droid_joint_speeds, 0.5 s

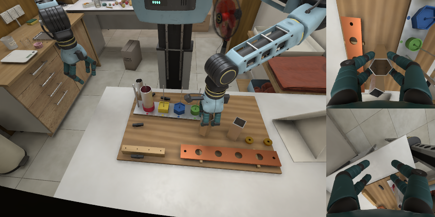R joints 74 90 -87 132 82 -81 -113, 336 -328 194, -1 0 -100, -91 41 1, 45, tips 19 -31 131, 19 31 131, -19 30 131, -19 -30 131. L joints 83 47 -106 106 -101 71 -110, 436 181 115, 0 0 -100, -99 -14 0, 24, tips 19 20 131, 19 -20 131, -19 -20 131, -19 21 131. Torso joints 785. Base. Camera 816 97 608, -63 -14 -76, -16 99 -4

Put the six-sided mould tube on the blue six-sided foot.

[0.00, 0.00, 0.00, 0.00, 0.00, 0.00, 0.00, 0.60, 0.000, 0.000, 0.000, 0.000, 0.000, 0.000, 0.000, 0.000, 0.000, 0.000, 0.000, 0.000, 0.25, 0.08, 0.18, 0.28, 0.23, 0.31, 0.09, 0.92, 0.000, 0.000, 0.000, 0.000, 0.000, 0.000, 0.000, 0.000, 0.000, 0.000, 0.000, 0.000, 0.000, 0.000, 0.000, 0.000]
